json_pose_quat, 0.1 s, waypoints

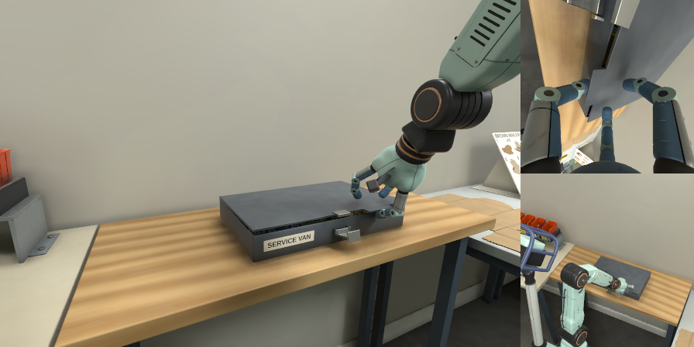R 427 -102 80, 58 -16 -80, 77 -21 60, 53, tips 0 -34 147, 30 17 146, -30 17 147. Base. Camera 36 352 268, 89 -39 -23, -40 -91 0
{"arm": {"position": [0.427, -0.102, 0.080], "rotation": [0.252, 0.753, 0.576, 0.194], "gripper": 0.053, "thumb": [0.000, -0.034, 0.147], "index": [0.030, 0.017, 0.146], "middle": [-0.030, 0.017, 0.147]}, "base": [0.000, 0.000, 0.000]}

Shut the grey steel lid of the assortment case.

{"arm": {"position": [0.427, -0.102, 0.075], "rotation": [0.251, 0.753, 0.577, 0.194], "gripper": 0.050, "thumb": [0.000, -0.032, 0.146], "index": [0.029, 0.017, 0.146]}, "base": [0.001, 0.000, 0.000]}
